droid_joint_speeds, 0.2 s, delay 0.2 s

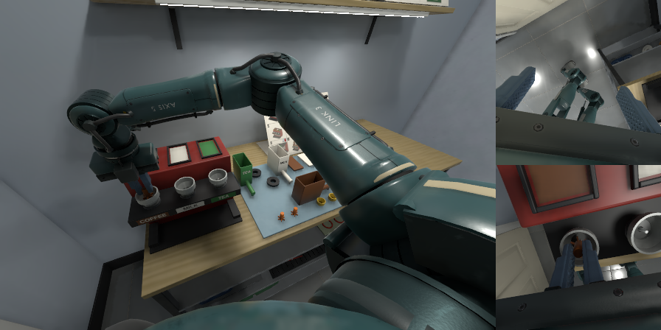R joints 108 11 -104 83 -79 80 81, 500 2 217, 15 -1 -99, -19 -98 -2, 12. L joints 148 78 -117 108 -69 114 -108, 340 400 350, 0 -1 -100, 65 -76 1, 110. Torso joints 388. Base. Head -34 38. Camera 101 -48 528, 65 -44 -62, -56 -83 0

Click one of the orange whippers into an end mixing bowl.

[-0.07, 0.00, -0.05, 0.00, -0.06, -0.07, 0.01, 1.00, -0.01, -0.01, 0.00, -0.01, 0.00, -0.01, -0.01, 0.00, 0.000, 0.000, 0.000, 0.00, 0.00, 0.00]
